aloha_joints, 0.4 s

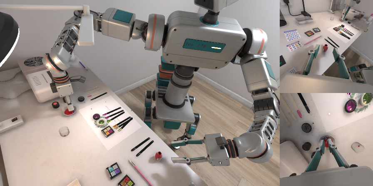R joints 41 97 -43 98 121 -90 85, 430 -663 39, 0 0 -100, 82 58 0, 15. L joints 71 9 -58 69 -101 72 -76, 638 -133 87, -8 -86 -50, -100 9 0, 56. Torso joints 191. Camera 923 -325 633, -75 3 -66, -7 99 11
[1.235, 0.164, -1.010, 1.206, -1.768, 1.254, -1.333, 0.39, 0.720, 1.689, -0.754, 1.714, 2.104, -1.571, 1.486, 0.10, 0.191]

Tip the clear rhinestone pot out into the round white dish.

[1.235, 0.164, -1.010, 1.205, -1.768, 1.254, -1.334, 0.39, 0.697, 1.758, -0.761, 1.964, 2.063, -1.501, 1.667, 0.10, 0.191]
